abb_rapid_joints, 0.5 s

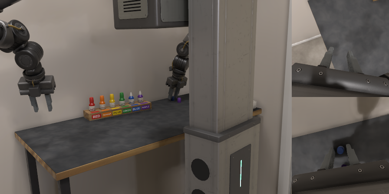R joints 63 50 -115 65 -22 -7 115, 555 -519 23, 36 -4 -93, -12 -99 0, 32. L joints 53 55 -79 116 -55 -32 95, 450 274 148, 29 -24 -93, -63 -78 0, 38. Torso joints 870. Base. Camera -593 719 425, 72 -65 -23, -68 -74 -4
T_ROB_R: MoveAbsJ [62.9,50.4,-114.6,64.9,-22.5,-7.3,115.0], vmax, fine, tool0;
T_ROB_R: g_MoveTo 32.4;
T_ROB_L: MoveAbsJ [52.9,55.2,-79.5,116.1,-55.3,-31.6,95.2], vmax, fine, tool0;
T_ROB_L: g_MoveTo 37.8;
Set_torso [869.7];
Set_base [0.0,0.0,0.0];

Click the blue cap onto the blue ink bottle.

T_ROB_R: MoveAbsJ [62.2,49.8,-114.4,63.9,-22.1,-7.0,114.8], vmax, fine, tool0;
T_ROB_R: g_MoveTo 0.4;
